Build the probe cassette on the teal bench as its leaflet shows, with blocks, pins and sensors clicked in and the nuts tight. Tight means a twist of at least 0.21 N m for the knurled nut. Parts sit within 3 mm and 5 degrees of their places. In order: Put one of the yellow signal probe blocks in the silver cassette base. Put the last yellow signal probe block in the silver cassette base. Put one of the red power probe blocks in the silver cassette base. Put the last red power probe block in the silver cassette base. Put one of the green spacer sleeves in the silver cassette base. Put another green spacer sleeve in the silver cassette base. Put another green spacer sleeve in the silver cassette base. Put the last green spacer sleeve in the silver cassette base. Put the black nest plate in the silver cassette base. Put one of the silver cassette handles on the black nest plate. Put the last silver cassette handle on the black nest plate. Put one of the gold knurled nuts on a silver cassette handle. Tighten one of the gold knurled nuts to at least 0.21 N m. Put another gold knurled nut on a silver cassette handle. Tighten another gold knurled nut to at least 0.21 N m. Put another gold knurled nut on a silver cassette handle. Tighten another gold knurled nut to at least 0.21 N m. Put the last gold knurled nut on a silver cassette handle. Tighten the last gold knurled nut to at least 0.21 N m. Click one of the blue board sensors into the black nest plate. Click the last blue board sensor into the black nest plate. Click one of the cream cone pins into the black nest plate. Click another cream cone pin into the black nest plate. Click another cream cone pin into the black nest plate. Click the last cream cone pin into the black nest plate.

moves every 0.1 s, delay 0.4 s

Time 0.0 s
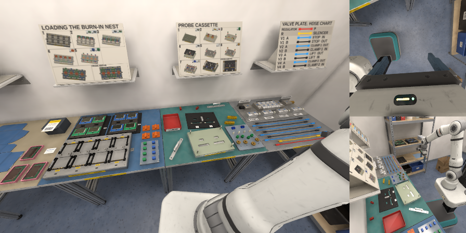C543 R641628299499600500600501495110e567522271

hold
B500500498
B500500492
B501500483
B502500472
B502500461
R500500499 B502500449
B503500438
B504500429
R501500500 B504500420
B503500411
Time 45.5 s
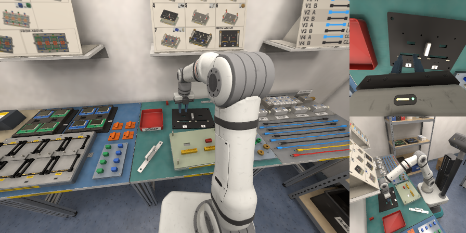C543 R511621388500600498598501522028e529529307

R474505541
R477505537501499500500
R481504530
R485504523
R491503515500500500500
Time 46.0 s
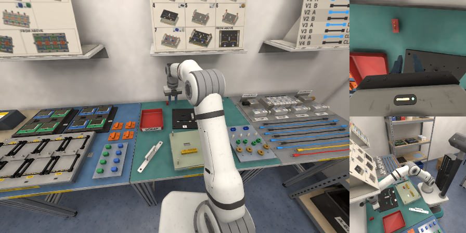C543 R493624415500600499597501526028e519546329

R494502509
R497502505
hold
hold
hold
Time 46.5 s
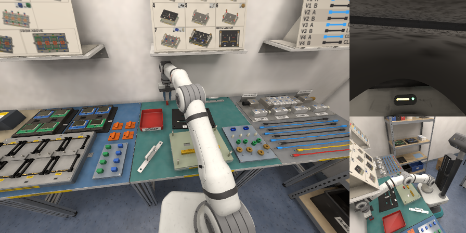C543 R484626429500600499596500527028e513564342

hold
R500504500500505500500
R500510500500510500500
R500516500500508500500
R500518499
R500515499
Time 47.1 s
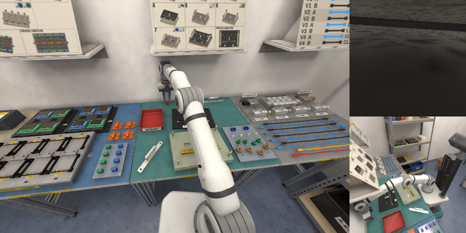C543 R483627431500600499596500527028e512566343

R500510500
R500504500
hold
hold
R500500500500500500472
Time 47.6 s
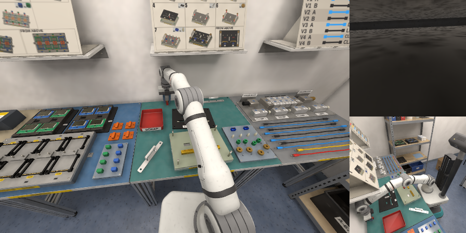C543 R483634431500600499599500517028e512567343

hold
hold
hold
hold
hold
hold
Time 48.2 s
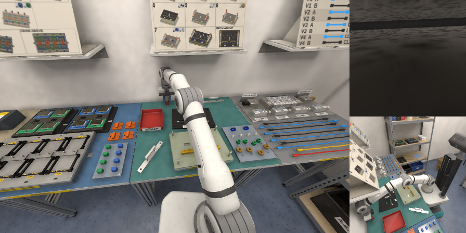C543 R483635431500600499599500517027e512567344

hold
R500493500
R501487498
R503484489
R507485478500498500500
R511487465500492500500
R514490455500484500500
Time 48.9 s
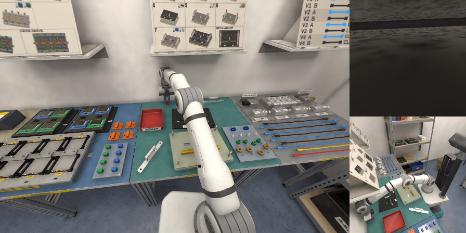C543 R483634431500600499599500517015e512567344

R516493449500477500500
R516494447499473500500
R517495447499471499500
R517496447499470499500
R517496446499470500500
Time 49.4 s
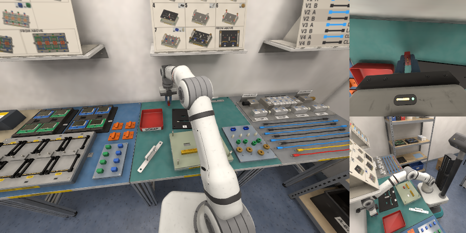C543 R487628420500600500597500525015e516550331

R516496447499471500500
R517496447500471500500
R517496447500470499500
R517495447500470499500
R516495447499470500500
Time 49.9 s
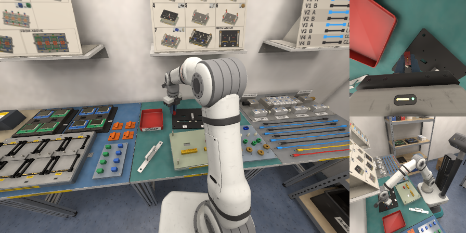C543 R497626389500600500568500573015e524531309

R516496448499471500500
R516497449499472500500
R514497454500478500500
R513498460500484500500
R510500467499491499500
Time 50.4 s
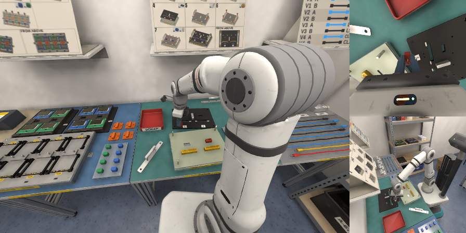C543 R506624361500600500520500598015e532520284

R508503475499496499500
R505505485
R502506493
R500504498
hold
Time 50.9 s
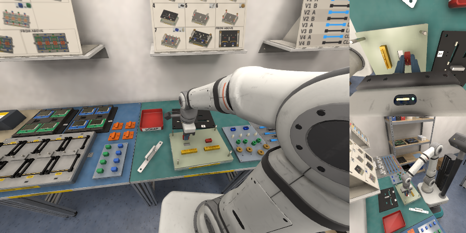C543 R513623338500600500485500599015e538517263

hold
hold
hold
R500502500
R500505500
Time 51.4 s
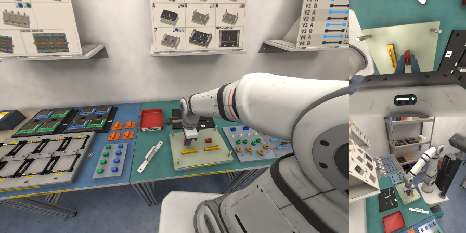C543 R515625334500600500484500599015e539517260

R500506500
R500505500
R500505500
R500505500
R501506500
R501506500
R501506500
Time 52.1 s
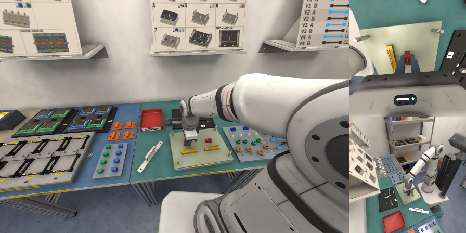C543 R515628334500600500484501599015e539517261

R501507500
R501508500
R501508500
R501506500
hold
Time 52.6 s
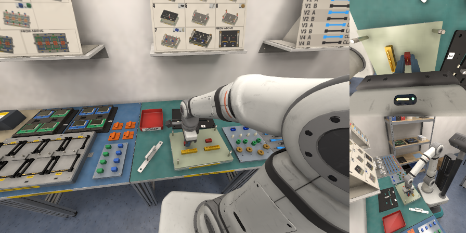C543 R515629334500600500484500599015e539517263

hold
R501504500
R501502500
R501500500
R501498500
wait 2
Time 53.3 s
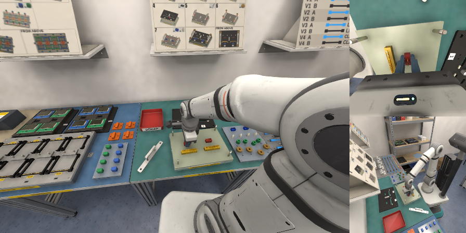C543 R515630334500600500484500599015e539517263

hold
R500500500500500500500
hold
hold
hold
R500500500500500500510
R500500500500500500508
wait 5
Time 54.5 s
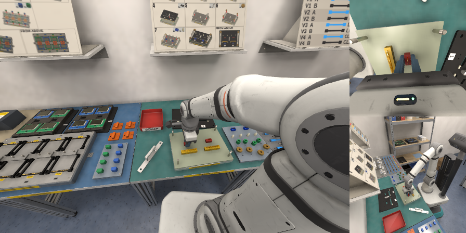C543 R515630334500600500484500599022e538517263

hold
R500492500
R501483500
R502475500
R505473501
R516478501500502500500
R530485503500504500509
R543494504500509500500
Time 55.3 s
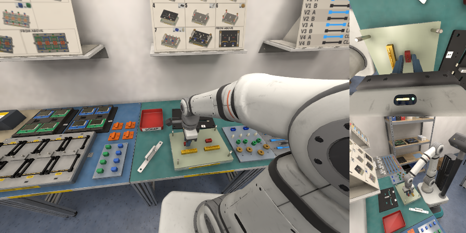C543 R515625334500600500484500599023e539517261

R552500504500514500500
R557505504500517499500
R558507505500518499500
R557507505500518499500
R557507504500518499500
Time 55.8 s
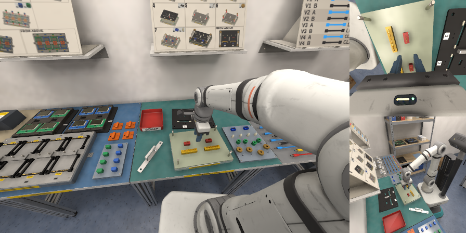C543 R529617335499600500493500600032e540517254

R557507504500518499500
R556508505500518499500
R551509504499516499500
R544510503499512499500
R535511503500508499500
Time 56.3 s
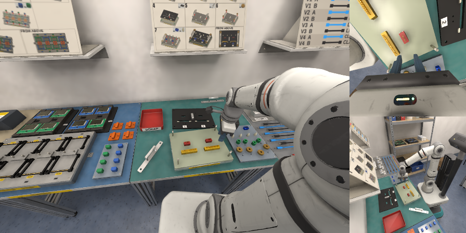C543 R555620338499600500522500598032e539517258

R526511502
R516510501500502499500
R508509501
hold
hold
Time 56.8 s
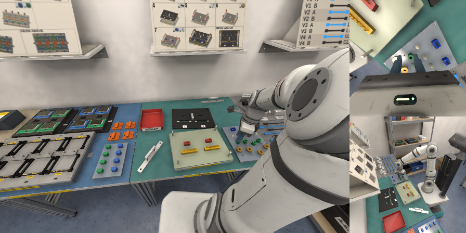C543 R581625340499600500546501589032e544518270

R500500500
hold
R500501500
R499506500
R498511500
R498513500
R499510500
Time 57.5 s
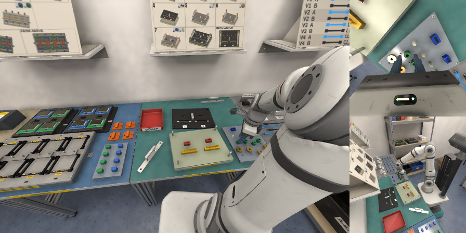C543 R584628340499600500547501588032e546518273

R500505500
hold
hold
R500500500500500500468
hold
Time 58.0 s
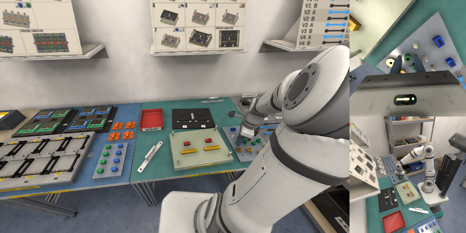C543 R583632340500600500547501588032e548519276

hold
hold
hold
hold
hold
hold
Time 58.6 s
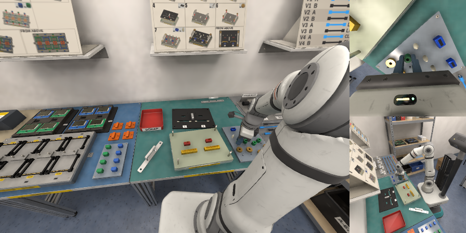C543 R583633340499600500547501588019e548519276

R500495500
R499490500
R495483500
R489478501
R475476503500503500500
R461477504500506500500
R450482505500509501500
R445488505500510501500
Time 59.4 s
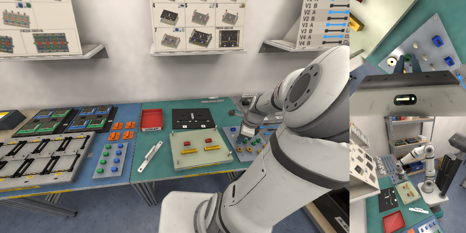C543 R582629340500600500547501588019e546518274

R443493505500511501500
R442495505500511501500
R442496505500512501500
R442497506500512501500
R442497506500512501500
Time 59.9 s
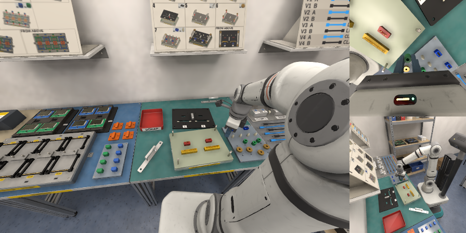C543 R565619342500600500555500583019e540517264

R443497505500511501500
R443497505500511501500
R444497505500511502500
R448497505500509502500
R455497504500507501500
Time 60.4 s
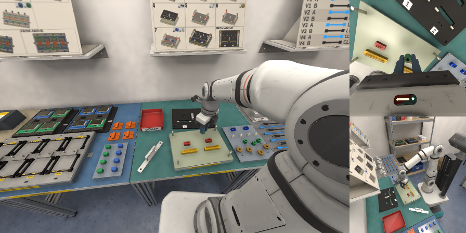C543 R535617344501600500571500570019e539517262

R463498503500505501500
R471500503
R482502503
R491504501
R497503500500500500500
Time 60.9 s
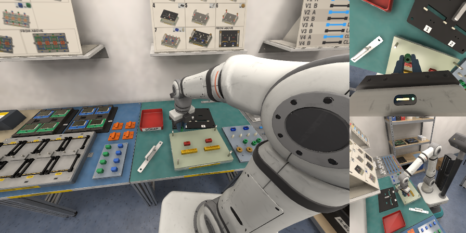C543 R505615347500600500584500555019e536517269

R499501500
hold
hold
hold
R500501500
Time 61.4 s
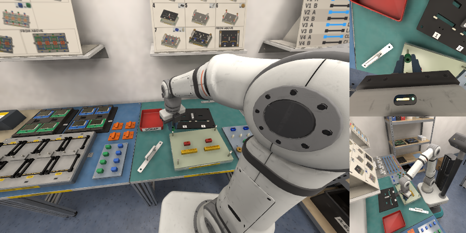C543 R496616347500600500585500553019e534518272

R500503501
R500505501
R500505500
R500505500
R500505500
R500506500
R500506500
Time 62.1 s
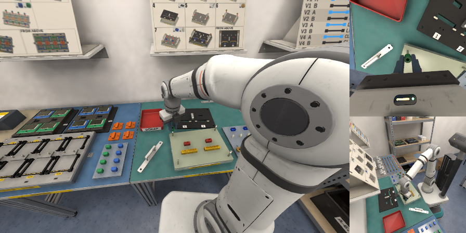C543 R496617348500600500585500553019e533518273

R500506500
R500505500
R500505500
R500505500
R500506500
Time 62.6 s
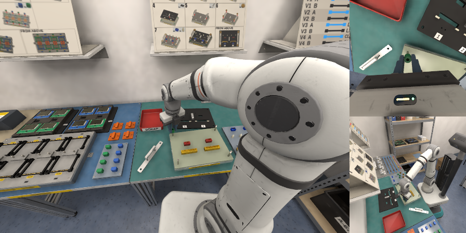C543 R496620348500600500585500553019e533518275

R500506500
R500506500
R500506500
R500506500
R500505500
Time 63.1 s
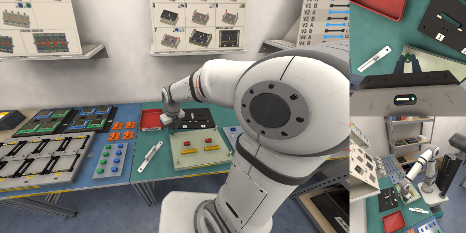C543 R496623348500600500585500553019e532518276

R500505500
R500506500
R500506500
R500505500
R500503500
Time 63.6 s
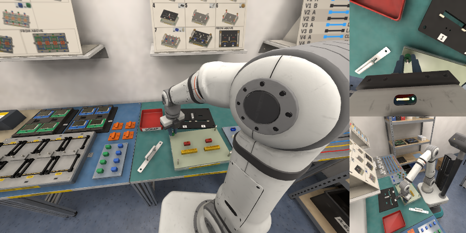C543 R496626348500600500585500553019e531519277

hold
hold
R500501500500500500510
R500501500500500500508
hold
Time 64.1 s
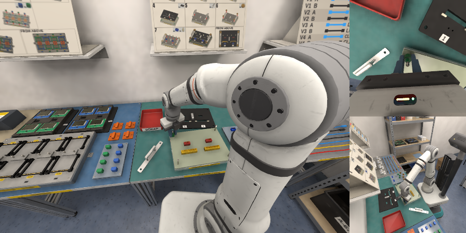C543 R496628348500600500585500553019e531519279

hold
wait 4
R500493500
R500485500
R500475499
R501471500
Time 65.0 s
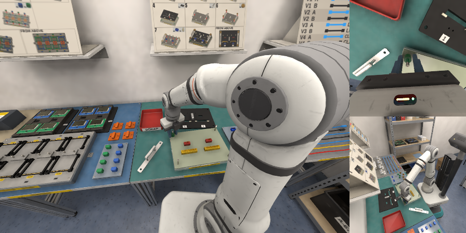C543 R496629348500600500585500553027e530519279

R506474500
R513481499
R525490498
R538497497500501500505
R549503496500503500500
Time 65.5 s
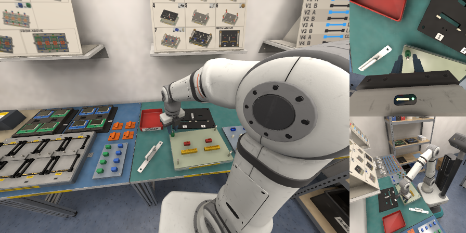C543 R496621348500600500585500553027e533518274

R554505496500505500500
R556506496500505499500
R556507496500505499500
R557507495500505499500
R557506495500505499500
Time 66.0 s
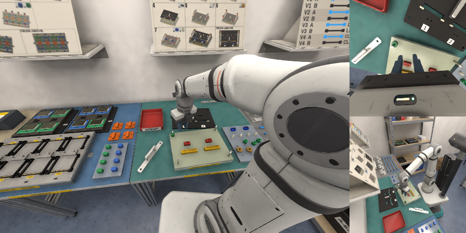C543 R512615347499600500586501552029e537517267

R557507495500505499500
R557507496500506499500
R557507496499506499500
R556506496499505499500
R556507496500505499500
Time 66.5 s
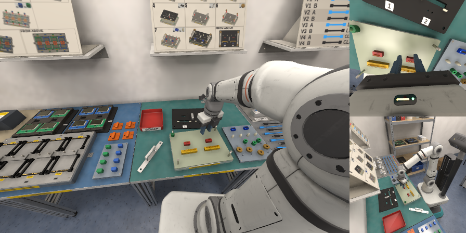C543 R541618345499600500590501543032e539517263

R555508495500505498500
R550508495500504498500
R544508497500503499500
R535508498
R527509498500501499500
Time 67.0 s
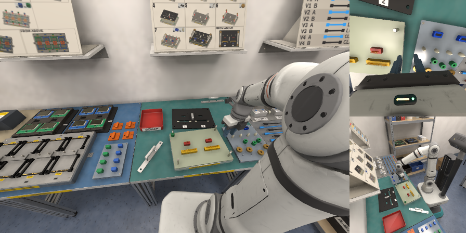C543 R567621343498600499594502535032e542517268

R517508499
R509507499
R503504500
hold
hold
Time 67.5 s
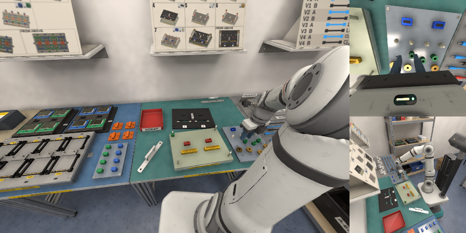C543 R589626341499600500595501530032e548519275

R500506500
R499511500
R500512501
R500509500
R500505500
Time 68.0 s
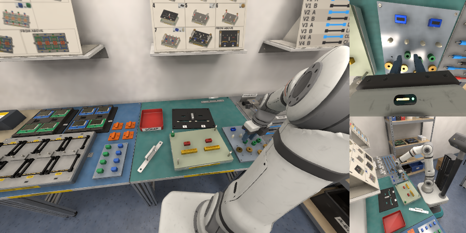C543 R593628341499600500596501529032e550519277

hold
hold
R500500500500500500468
hold
hold
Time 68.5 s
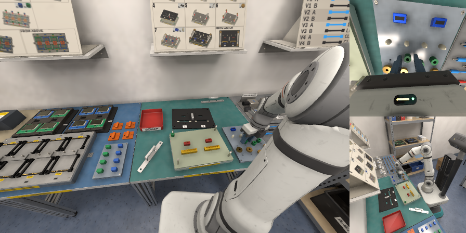C543 R593633341499600500596501529032e552520279

hold
hold
hold
hold
hold
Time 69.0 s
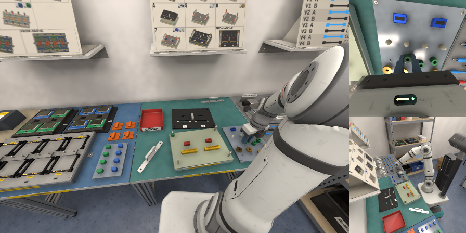C543 R593633341500600500596500529018e552520279

R500495500
R499490500
R494484502
R487480507
R474479513500502500500
R462481518500505500500
R454483521500506501500
R452485522500506501500
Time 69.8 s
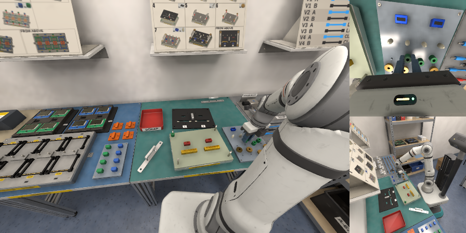C543 R592629341500600500596500529018e550519277

R455487521500505501500
R460489519500505501500
R468491515
R475494512500502501500
R483497508
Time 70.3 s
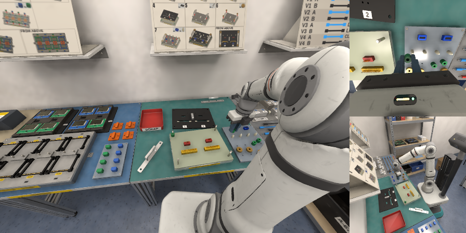C543 R575620349500600500597500523018e544518274

R490499505
R495500502
hold
hold
hold
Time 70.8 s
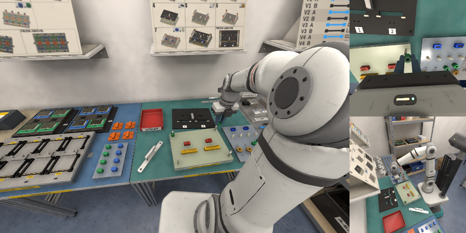C543 R557615357500600499599500517018e542518275

R501501500
R500503500
R500505499
R500505499
R500505500
R500505500
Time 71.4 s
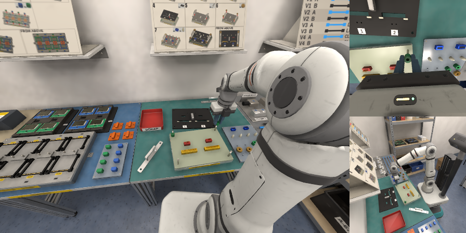C543 R556616358499600499599501517018e542518276

R500505500
R500505500
R500506500
R500506500
R500506500
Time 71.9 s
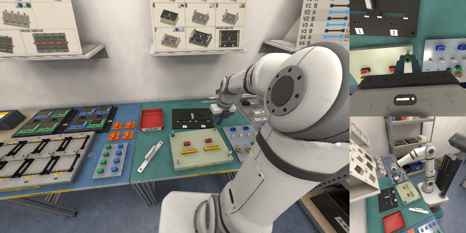C543 R556619358499600499599501517018e542518277

R500506500
R500506500
R500505500
R500505500
R500505500
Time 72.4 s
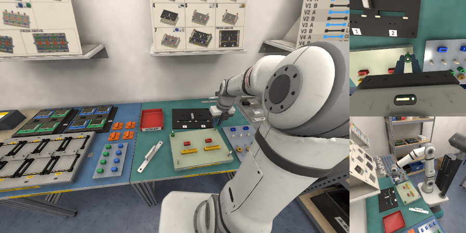C543 R556622358499600499599501517018e542519278

R500506500
R500506500
R500506500
R500506499
R500506499
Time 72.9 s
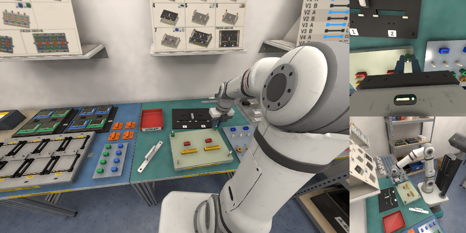C543 R556625358499600499599501517018e542519280

R500505500
R500504500
R500502500
hold
hold
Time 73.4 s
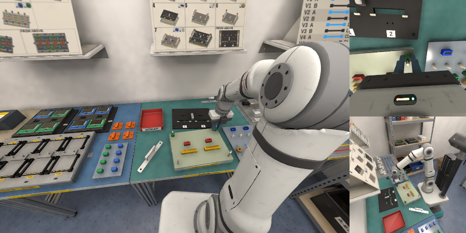C543 R556628358499600499599501517018e543519281

R500500500
hold
hold
hold
R500500500500500500510
R500500500500500500509
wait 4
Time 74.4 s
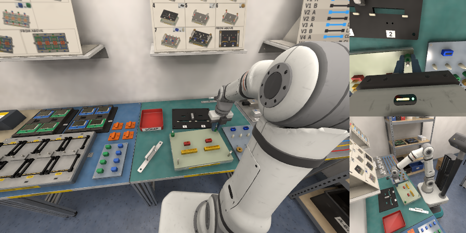C543 R556628358499600499599501517019e543519282

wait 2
R500493500
R500485500
R500475500
R501471499
R506474497
R514482494500501500500
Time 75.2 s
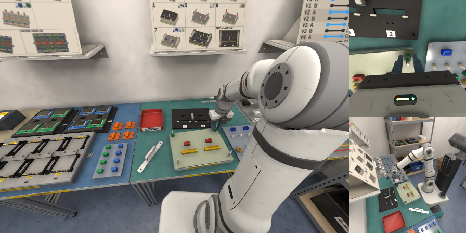C543 R556627358499600499599501517027e543519281

R527494489500504500500
R538504484499508500505
R546511480499512500500
R550513479500514499500
R551514478500515499500
